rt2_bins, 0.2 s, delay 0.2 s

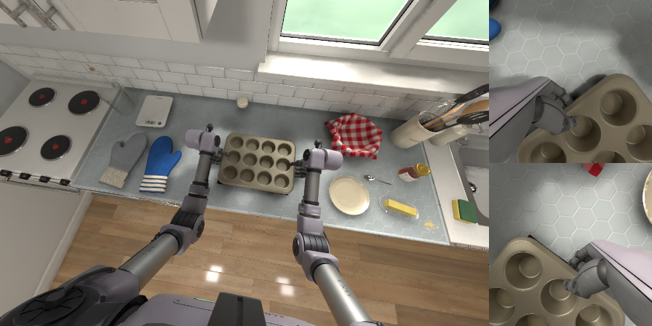R 536 -176 35, 8 78 -61, 10 -62 -78, 9, tips 15 42 123, 23 70 125, 5 62 125, -12 65 121, -33 71 109. L 537 160 34, 7 -79 -61, -10 -62 78, 9, tips 15 -42 124, 23 -70 125, 5 -62 125, -12 -66 121, -33 -71 109. Base. Camera 215 9 797, 36 6 -93, 16 -99 0

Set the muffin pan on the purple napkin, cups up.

0 128 128 128 128 128 128 224 128 127 128 128 129 128 128 128 128 128 129 128 128 128 128 128 128 128 128 128 128 223 128 129 128 128 127 128 128 127 128 128 127 128 128 128 128 128 128 128
